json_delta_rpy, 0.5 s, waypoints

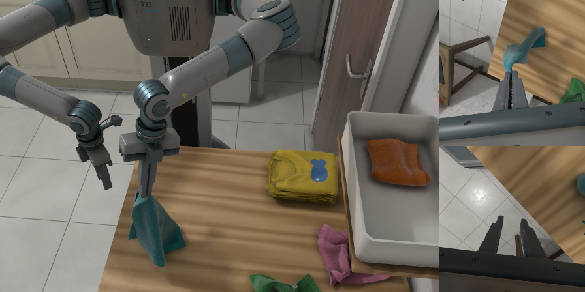R 563 -171 132, 0 1 -100, 83 55 0, 36. L 731 -5 304, 21 -17 -96, -41 88 -25, 3. Base. Camera 1388 198 1184, -68 -2 -74, -2 100 -1

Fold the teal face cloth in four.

{"right": {"position": {"x": -34.5, "y": 6.6, "z": 0.3}, "rotation": {"roll": -0.1, "pitch": 0.4, "yaw": -22.2}}, "left": {"position": {"x": 42.4, "y": -42.1, "z": 61.2}, "rotation": {"roll": -8.2, "pitch": -1.0, "yaw": 12.3}, "grip": 0.01}, "base": {"forward": 0.0, "left": 0.1, "turn_left": 0.0}}
